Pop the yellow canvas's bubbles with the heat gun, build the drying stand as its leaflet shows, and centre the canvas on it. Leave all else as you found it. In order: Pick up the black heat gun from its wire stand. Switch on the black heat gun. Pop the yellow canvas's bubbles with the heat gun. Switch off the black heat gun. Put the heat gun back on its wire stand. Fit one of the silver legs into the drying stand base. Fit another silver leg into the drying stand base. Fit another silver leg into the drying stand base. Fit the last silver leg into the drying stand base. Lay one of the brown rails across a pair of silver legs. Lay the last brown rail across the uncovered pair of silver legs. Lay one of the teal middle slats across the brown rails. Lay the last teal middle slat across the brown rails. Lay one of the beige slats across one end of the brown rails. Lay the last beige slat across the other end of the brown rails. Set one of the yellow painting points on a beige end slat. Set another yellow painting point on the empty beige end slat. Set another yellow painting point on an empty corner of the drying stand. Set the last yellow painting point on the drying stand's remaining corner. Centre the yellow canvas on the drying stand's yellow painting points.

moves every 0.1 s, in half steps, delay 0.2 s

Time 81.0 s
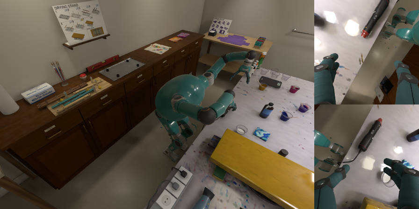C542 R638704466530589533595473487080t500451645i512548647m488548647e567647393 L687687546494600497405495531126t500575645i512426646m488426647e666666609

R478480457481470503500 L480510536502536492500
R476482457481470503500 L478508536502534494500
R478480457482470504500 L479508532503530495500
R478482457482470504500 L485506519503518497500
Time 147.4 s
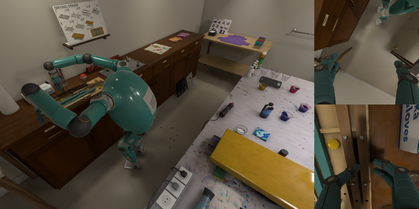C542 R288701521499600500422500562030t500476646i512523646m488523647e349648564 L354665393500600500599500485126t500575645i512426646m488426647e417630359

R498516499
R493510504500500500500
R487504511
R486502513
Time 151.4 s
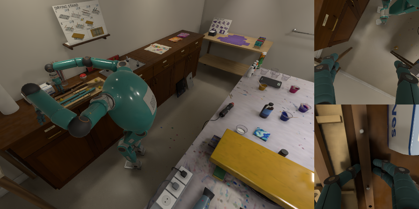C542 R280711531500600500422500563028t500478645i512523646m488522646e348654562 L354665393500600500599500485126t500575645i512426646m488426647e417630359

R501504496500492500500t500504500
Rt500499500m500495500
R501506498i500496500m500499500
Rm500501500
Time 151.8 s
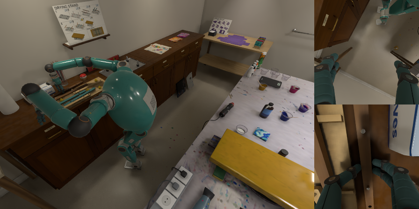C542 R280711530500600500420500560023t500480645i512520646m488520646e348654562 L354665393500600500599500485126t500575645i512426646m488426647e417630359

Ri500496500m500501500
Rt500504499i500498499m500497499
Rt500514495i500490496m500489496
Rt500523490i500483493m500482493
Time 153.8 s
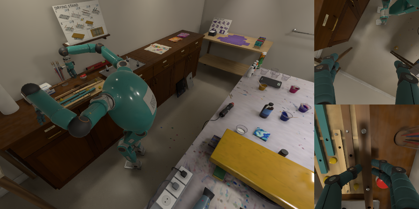C542 R312686558499600501420499560018t500482644i512517646m488517646e374638604 L354665393500600500599500485126t500575645i512426646m488426647e417630359

R567500582
R569502584
R569502582e592496545
R567500582e594494537
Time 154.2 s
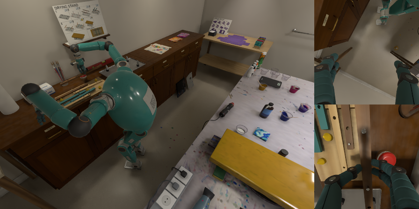C542 R329686578500600500421500561018t500482644i512517646m488517646e392639618 L354665393500600500599500485126t500575645i512426646m488426647e417630359

R567500582
R569502582
R567500582
R567500582500502500500
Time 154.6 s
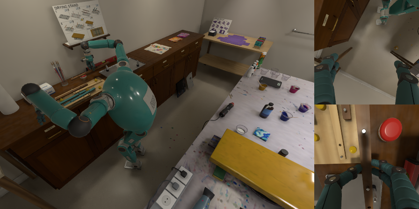C542 R342687594500600500421500561018t500482644i512517646m488517646e413639625 L354665393500600500599500485126t500575645i512426646m488426647e417630359

R568502580
R567500582
R567500582
R567500582501502498500
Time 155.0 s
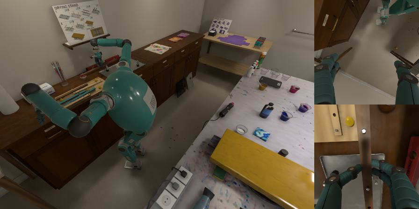C542 R359687615499600500421500561018t500482644i512517646m488517646e433638626 L354665393500600500599500485126t500575645i512426646m488426647e417630359

R566502579t500522490i500480492m500481492e563506490
R556500569
R544500553
R525500529
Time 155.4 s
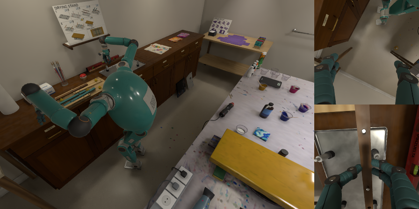C542 R372687630500600499422500562018t500482644i512516646m488517646e447639624 L354665393500600500599500485126t500575645i512426646m488426647e416630359

hold
hold
hold
hold
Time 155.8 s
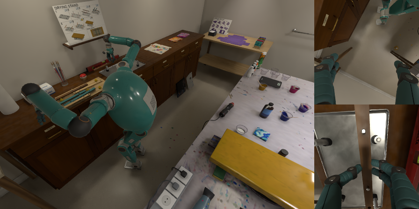C542 R376687636500600500421500562018t500482644i512516646m488517646e450639623 L354665393500600500599500485126t500575645i512426646m488426647e417630359

hold
hold
R508500523
R517502546501500502500
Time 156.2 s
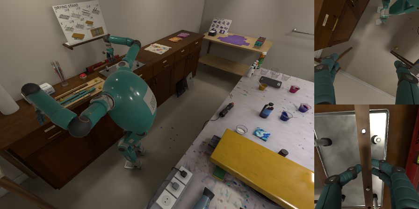C542 R376687636500600500422500562018t500482644i512516646m488517646e449639623 L354665393500600500599500485126t500575645i512426646m488426647e417630359

R522504559501502504500
R524504564501502504500
R526504567
R524504564501502502500e504506501
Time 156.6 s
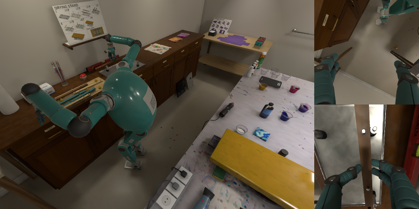C542 R381688648498600500422498563018t500482644i512516646m488517646e452638622 L354665393500600500599500485126t500575645i512426646m488426647e417630359

R519506553501502502500e501508502
R515508539
R507512520
R503512505
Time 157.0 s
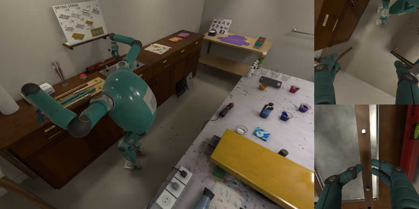C542 R385689659496600501423497563018t500482644i512516646m488517646e452639622 L354665393500600500599500485126t500575645i512426646m488426647e417630359

R500512500
R500512500
R500516500
R501518498
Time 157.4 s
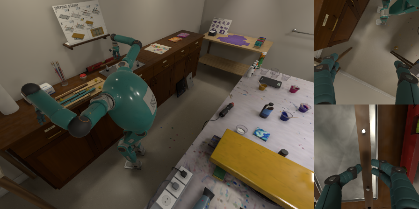C542 R385693660497600501423497563018t500482644i512516646m488517646e452639622 L354665393500600500599500485126t500575645i512426646m488426647e417630359

hold
R500502500
R500500500499500502500
hold
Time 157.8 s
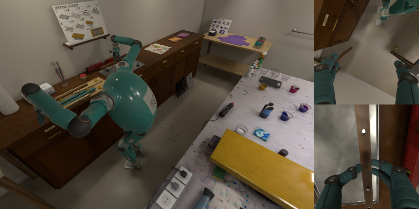C542 R385695660497600501423497563018t500482644i512516646m488517646e452639622 L354665393500600500599500485126t500575645i512426646m488426647e417630359

hold
Rt500517493i500485493m500485494
Rt500506498i500495498m500495498
Rt500499500i500501500m500501500
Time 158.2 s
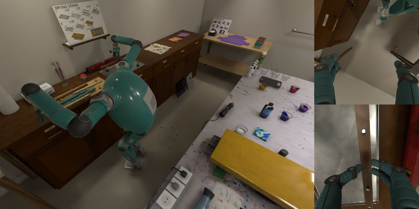C542 R385695660496600501423496563018t500482644i512516646m488517646e453639622 L354665393500600500599500485126t500575645i512426646m488426647e417630359

Rt500498500i500502500m500502500
Rt500497500i500503500m500503500
hold
hold
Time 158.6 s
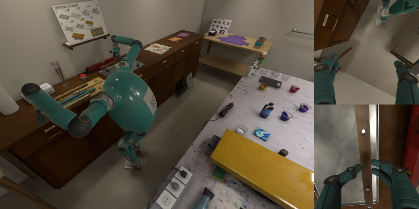C542 R385695660496600501423496563023t500479644i512519646m488519646e453639622 L354665393500600500599500485126t500575645i512426646m488426647e417630359

Ri500503500m500503500
Rt500499500i500503500
Rt500498501
R500496500i500502501m500502501
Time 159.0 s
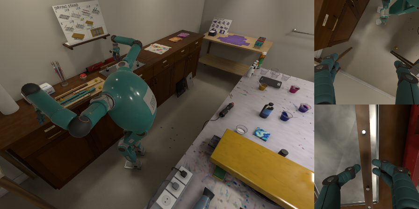C542 R385695660496600501423496563027t500477644i512521646m488522646e453639622 L354665393500600500599500485126t500575645i512426646m488426647e417630359

R498472499
R495446495
R478446465
R461462436501500498500
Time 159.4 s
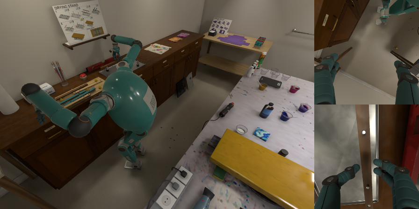C542 R385691660496600501423496563032t500475645i512524647m488524647e452639622 L354665393500600500599500485126t500575645i512426646m488426647e417630359

R451480419
R446492413
R445498411e468504510
R445502409e462506513
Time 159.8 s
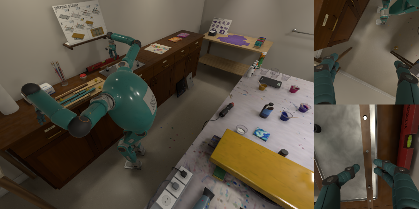C542 R375683643497600502423496563032t500475645i512524647m488524647e448638623 L354665393500600500599500485126t500575645i512426646m488426647e417630359

R445502411
R445502411
R447502412
R447502412
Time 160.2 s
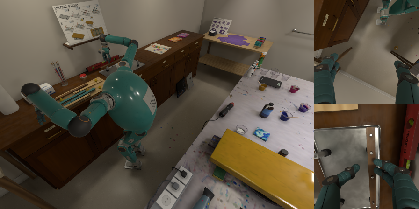C542 R364684626497600501423497563032t500475645i512524647m488524647e438638625 L354665393500600500599500485126t500575645i512426646m488426647e417630359

R445502411499500498500
R445500411
R445500411
R445502411
